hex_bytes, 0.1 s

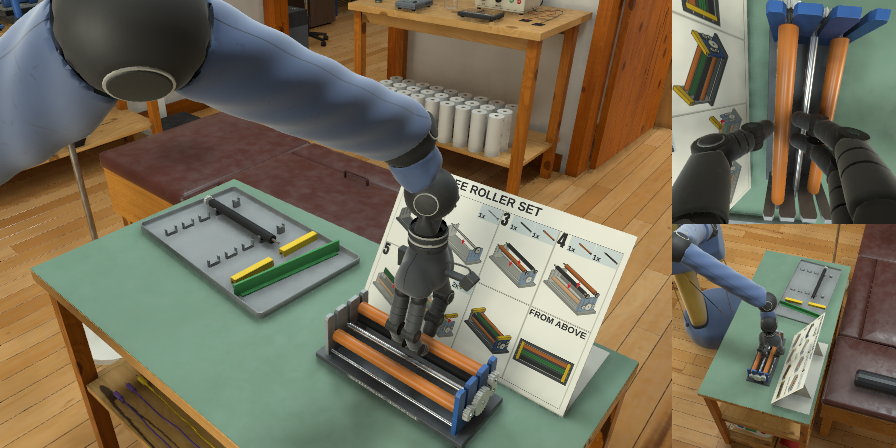R 131 663 752, 1 100 0, -67 1 -74, 21, tips 0 -24 177, 15 19 178, -15 19 178. Base. Camera 1548, -1 51 86, 100 1 0

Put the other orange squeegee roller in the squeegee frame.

8007FF7F3800800800DB7800800800800800800800800800800800800
